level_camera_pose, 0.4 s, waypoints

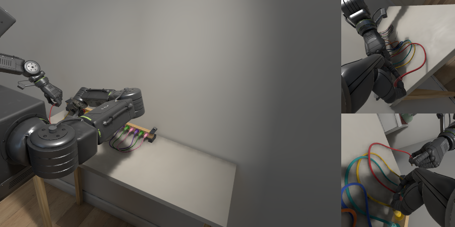R -367 614 933, 15 87 46, -93 -3 36, 0, tips 15 30 91, 16 45 92, 6 36 63, -8 34 56, -18 33 50. L -484 596 952, 7 97 21, -94 0 33, 3, tips 15 -27 91, 16 -46 92, 6 -38 55, -8 -35 49, -18 -35 44. Base. Camera 647, 8 50 86, 99 -16 0
R408654483515587546407497536000t500500500i500500500m500500500r500500500l500500500 L379649488507597521406500533003t500500500i500500500m500500500r500500500l500500500 B500500500

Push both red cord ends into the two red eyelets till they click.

R409654486515587546407497536002t500506499i501494498m499500500l501500499 L379649488507597521405500532000t500496499i501505497r500499499 B501501500
